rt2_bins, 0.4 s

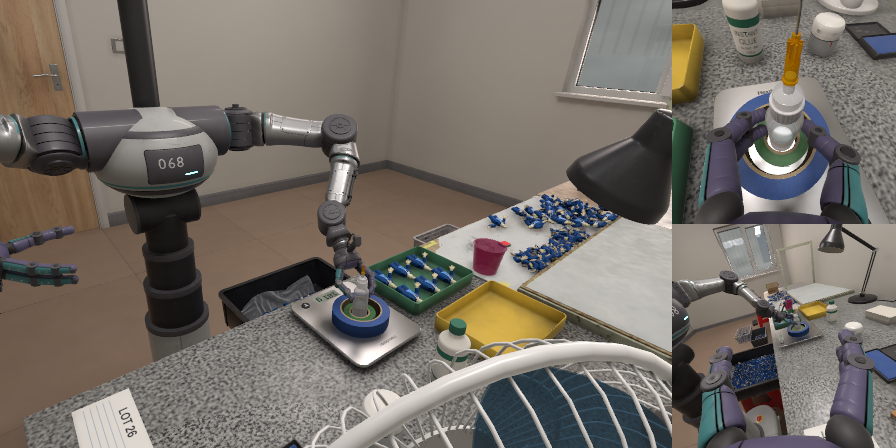R 347 -225 1001, 16 98 -7, 97 -17 -14, 83, tips 0 -50 96, 8 49 97, -8 49 97. L 442 203 820, 79 -23 -57, -29 -96 -1, 26, tips 0 19 96, 8 -19 97, -8 -18 96. Camera 879 -267 1244, -68 62 -40, 66 75 5

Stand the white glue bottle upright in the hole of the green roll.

0 128 128 128 128 128 128 0 128 128 128 128 128 128 128 128 128 118 131 135 128 128 127 140 128 134 128 128 122 128 128 122 128
